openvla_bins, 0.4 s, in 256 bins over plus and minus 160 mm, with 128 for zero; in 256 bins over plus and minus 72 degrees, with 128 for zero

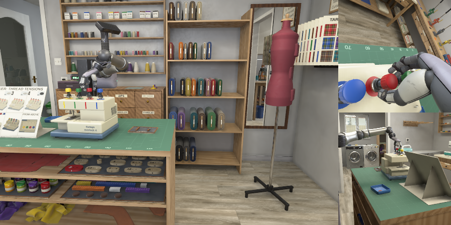R -432 -128 1212, 1 98 22, -86 12 -49, 34, tips 13 16 105, 20 62 105, 5 63 106, -9 34 55. Base. Camera 388, 0 -98 -21

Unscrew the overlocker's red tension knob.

128 128 128 128 146 132 24 128 135 126 127 125 127 128 125 126 128 128 128 128 128 128
